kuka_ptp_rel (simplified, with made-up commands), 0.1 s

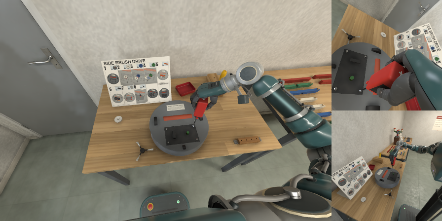R joints 27 65 -22 112 96 -74 -38, 452 -222 1039, 0 5 -100, 37 93 5, 36, tips 15 24 124, 21 74 126, 3 74 127, -12 60 121, -27 65 109. Torso joints 780. Base. Camera 126 -16 1492, 58 -8 -81, -14 -99 0

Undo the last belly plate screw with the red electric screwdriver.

GRIP(20.6)
SET_thumb({thumb_x -1.1, thumb_y -1.2, thumb_z 0.1})
SET_index({index_x -0.1, index_y 0.9, index_z 0.0})
